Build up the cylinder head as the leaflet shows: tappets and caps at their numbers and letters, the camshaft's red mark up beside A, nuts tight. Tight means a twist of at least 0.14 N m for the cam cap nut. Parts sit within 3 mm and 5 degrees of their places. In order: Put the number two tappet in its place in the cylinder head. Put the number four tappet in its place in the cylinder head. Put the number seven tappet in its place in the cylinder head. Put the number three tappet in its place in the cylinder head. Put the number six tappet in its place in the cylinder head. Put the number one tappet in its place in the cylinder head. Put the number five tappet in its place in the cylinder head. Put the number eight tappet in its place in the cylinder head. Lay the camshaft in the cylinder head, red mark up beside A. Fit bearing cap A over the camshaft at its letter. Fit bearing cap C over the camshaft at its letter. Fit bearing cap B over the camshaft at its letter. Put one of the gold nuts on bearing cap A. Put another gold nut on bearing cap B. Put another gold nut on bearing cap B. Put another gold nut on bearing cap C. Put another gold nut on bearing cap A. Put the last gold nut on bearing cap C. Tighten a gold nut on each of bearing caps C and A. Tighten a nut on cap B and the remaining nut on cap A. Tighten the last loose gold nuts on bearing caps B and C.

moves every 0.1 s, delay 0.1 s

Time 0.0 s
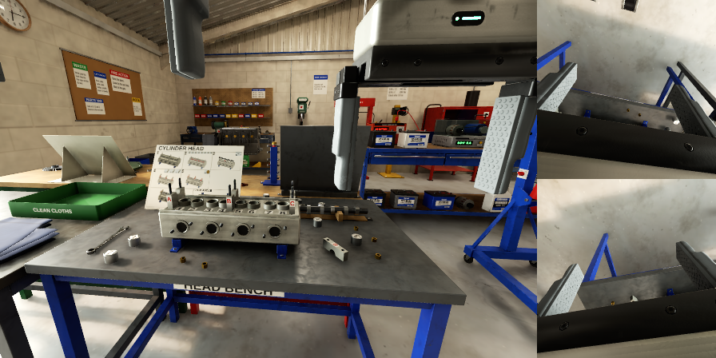C515 R529515295500600500400500509110e583481252 L472496282500600500400500509110e417475252 E504515

hold
R500498500 L500498500
R500492500e500492500 L500492500e500492500
R500484500e500483500 L500484500e500483500
R500477500e500478500 L500477500e500478500
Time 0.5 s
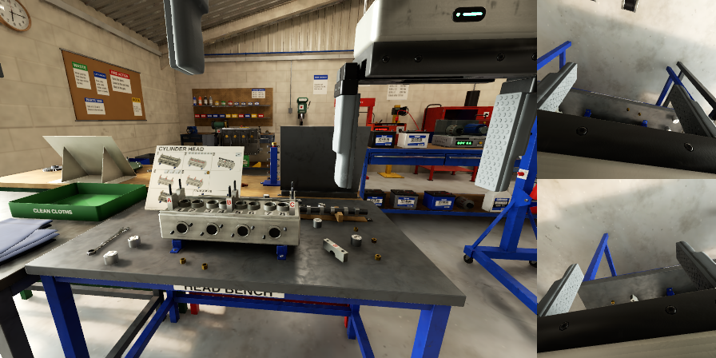C516 R529515295500600500400500509110e583482251 L472495282500600500400500509110e417476251 E504515

R500473500e498478500 L500473500e503477498
R500475500e498479500 L500475500e503478499
R500479500e500479500 L500479500e500479500
R500480500e501479500 L500480500e499479501
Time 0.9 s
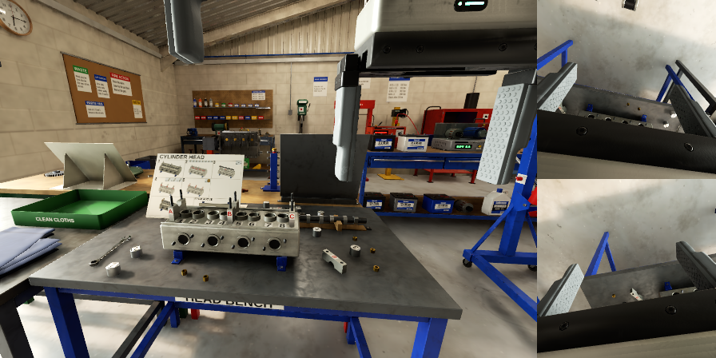C515 R529513295500600500400500509110e582482252 L472494282500600500400500509110e418476251 E504515

R500479500e500479500 L500479500e500478499
R500479500e500479500 L500479500e500479500
R500480500e500479500 L500480500e499480502
R500484500e502480500 L500484500e497481502
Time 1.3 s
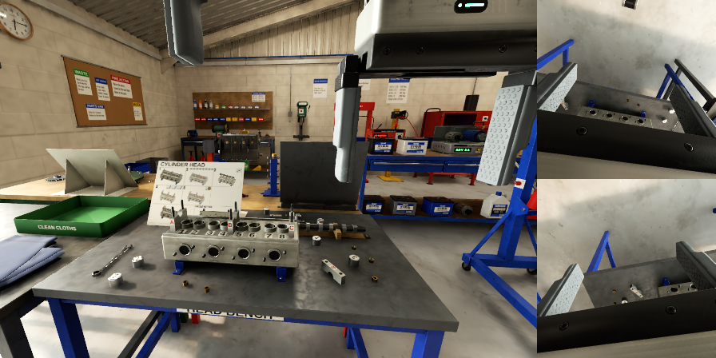C515 R529514295500600500400500509110e582481252 L472494282500600500400500509110e418475252 E504515

R500491500e502486500 L500491500e497486500
R500498500
L500500500
hold
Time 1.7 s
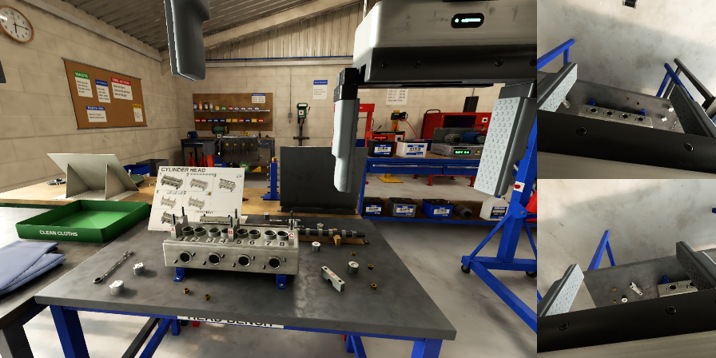C515 R529516295500600500400500509110e583481252 L472496282500600500400500509110e417475252 E504515

hold
hold
B500500507
B500500521
L499500500 B500500540
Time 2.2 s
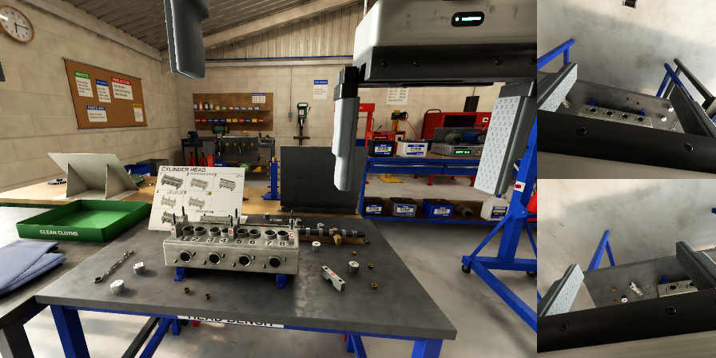C515 R529515295500600500400500509110e582481253 L472495282500600500400500509110e416475251 E504515

B500500554
B500500562
R499500500 B500500563
B500500557
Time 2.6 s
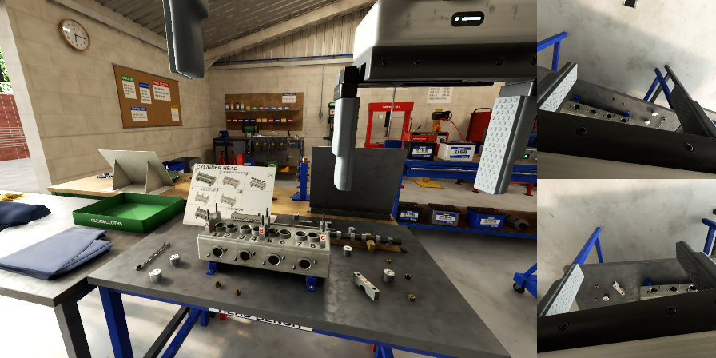C515 R529515295500600500400500509110e583481252 L472496282500600500400500509110e417475252 E504515

B500500543
B500500525
B502500508
R502500500 B510500499
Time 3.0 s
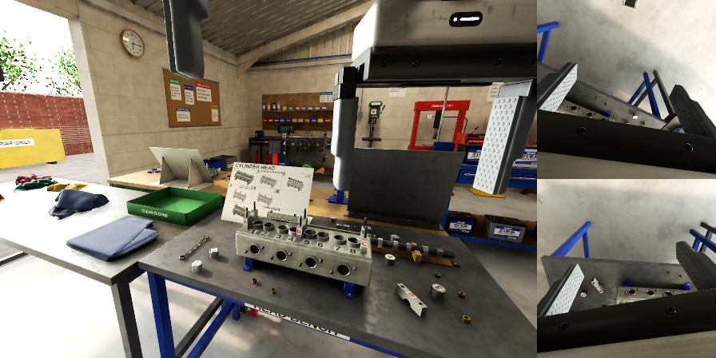C515 R529515295500600500400500509110e583481252 L472496282500600500400500509110e417475252 E504515

B521500497
B533500497
B544500496
R500500501 B553500496
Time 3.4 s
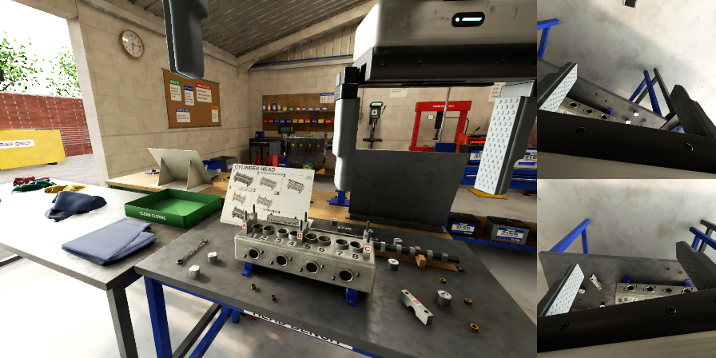C515 R529515295500600500400500509110e583481252 L472495282500600500400500509110e417475252 E504515

B559500495
B563499495
B566499494
B567500494
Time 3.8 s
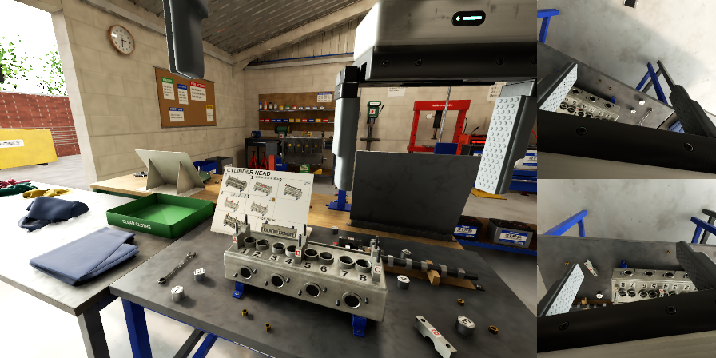C515 R529515295500600500400500509110e583481252 L472496282500600500400500509110e417475252 E504515

B565500494
B560500495
B554500495
B546500496
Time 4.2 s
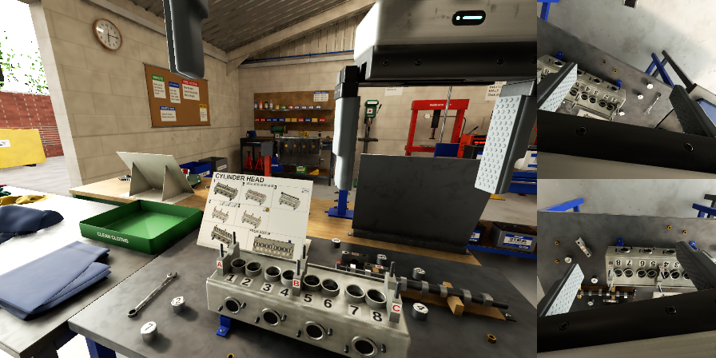C516 R529515295500600500400500509110e583481251 L472496282500600500400500509110e417475251 E504515

B537500497
B525500498
B513500499
hold
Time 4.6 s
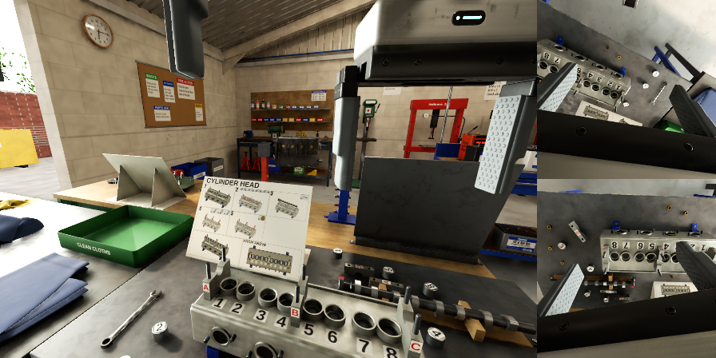C516 R529515295500600500400500509110e583481251 L472496282500600500400500509110e417475251 E504515

hold
hold
hold
R500500501
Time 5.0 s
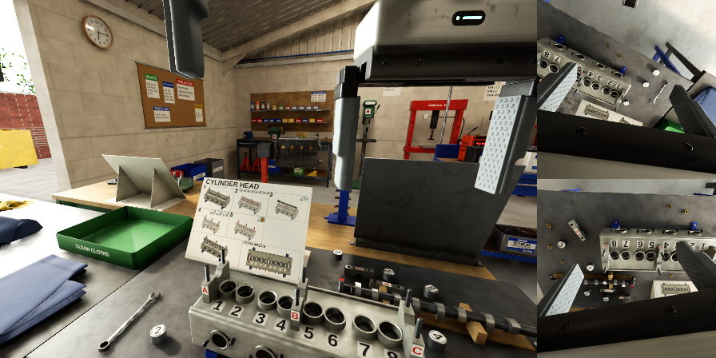C515 R529515295500600500400500509110e583481252 L472495282500600500400500509110e417475252 E504515

hold
hold
hold
E496509
E486533
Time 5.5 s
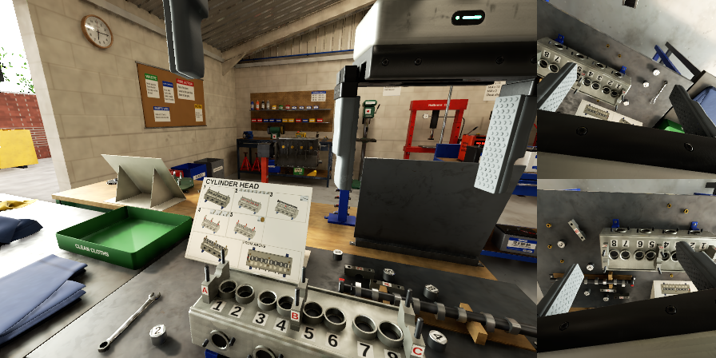C516 R529515295500600500400500509110e583481252 L472495282500600500400500509110e417475251 E504515

E472565
E460592
E455603
E460592
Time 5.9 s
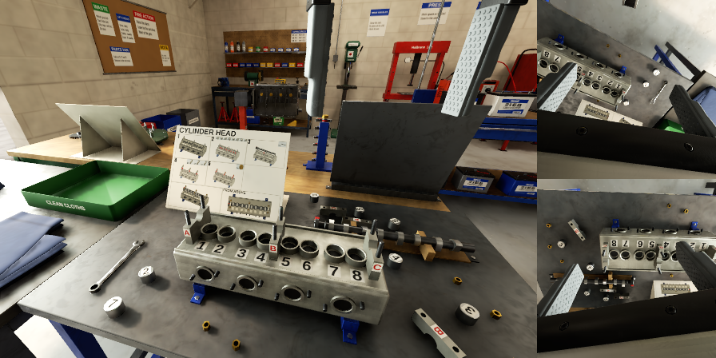C531 R521509299500600500400500497110e579475262 L466489279500600500400500497110e415469242 E498530

E473562
hold
hold
hold
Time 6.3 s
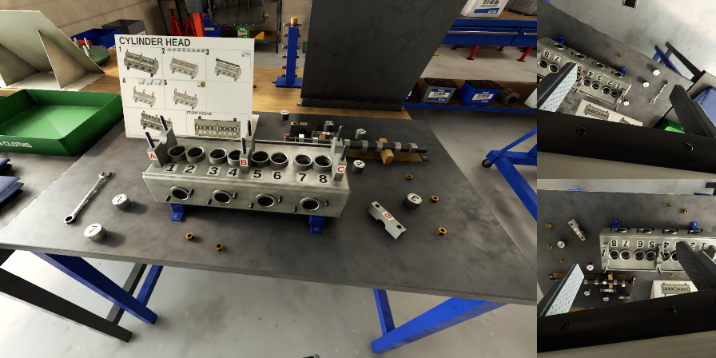C546 R512503303500600500401500484110e574469275 L460483277500600500401500484110e413463234 E491546

hold
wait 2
R505505506 L496509505e492505506
R511512514 L491519510e483510513
R518520524 L485530517e474517520
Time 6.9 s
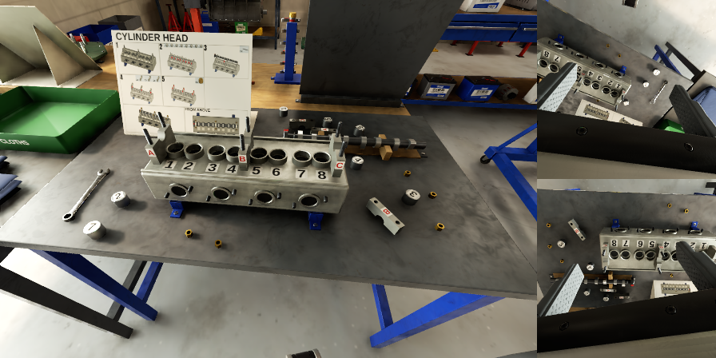C547 R512503304500600500401500484110e575469275 L459484278500600500401500484110e412464235 E491546

R523525531 L481538522
R528529536 L477546526
R530531538 L476549527
R531532539e516519511 L476550527e478521510
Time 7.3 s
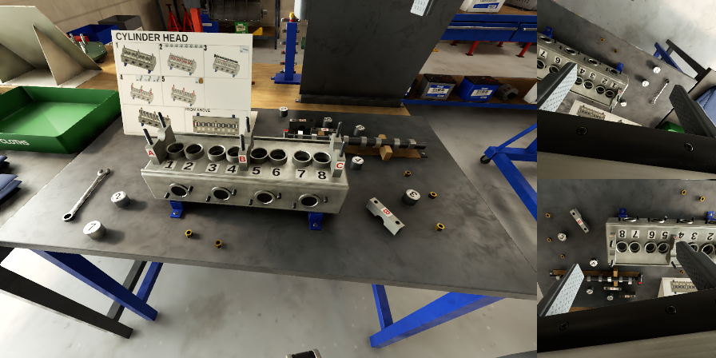C547 R523515319500600500401500484110e584478282 L450503288500600500401500484110e398474244 E491546

R531532540500502500500e513517510 L475550527e481520509
R531532539501507500500 L475549527498498500500e484520512
R530533539501512500500 L475550527496497499500e487520515
R529535538500516500500 L476550526495496499500e489521516
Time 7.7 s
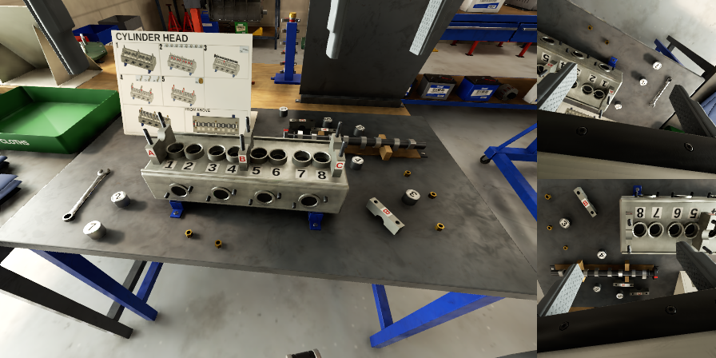C547 R535527333500600500401500488110e588483285 L441521298500600498401500483110e393480247 E491546

R527538536500519499460e507524516 L476550526495495499460e491521518
R525541533500521499460 L476549526494495499460e494521520
R524543531501523500460e506526515 L476550525493495498463e497521521
R522545528501524500482e505527514 L476550525493494498500
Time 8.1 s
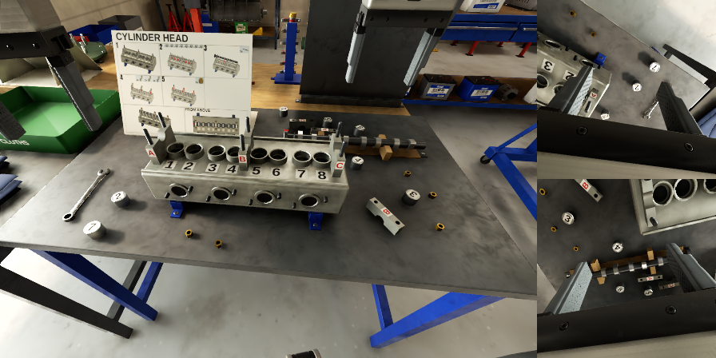C547 R547543348500600499401500515073e590493291 L431543309502599490403500477070e389489255 E491546

R519548525501525500500e504529514 L477550525493494498500e498531526
R517551522500524500500e503529513 L478551524493494498500
R514553519500523500500 L478552523492494498500
R512555514501522500500 L479551524493494498500e506536526
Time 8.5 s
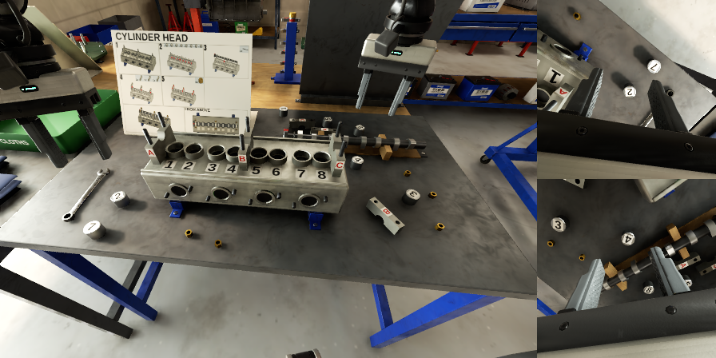C547 R555564359500600499413500549055e592505297 L421564319507597479405500468055e388501265 E491546

R509556511501520500500 L480552523495495497500e507541526
R506553508500517500500e498527509 L481551520496496498500
R503549505500513500500e498528508 L485547517497497499500
R502539502501508500500e498520506 L491537512498498499500
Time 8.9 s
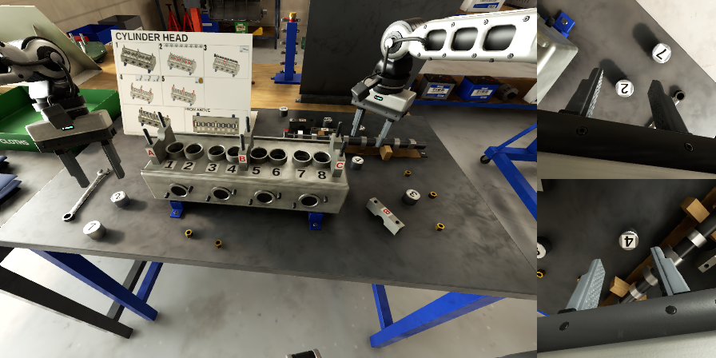C547 R559587364500600499431500572055e591516302 L412587329512595470408500461055e392517276 E491546

R501527501501504500500 L496527506
R500513500 L498514503500499500500
hold
R499500500500500500500
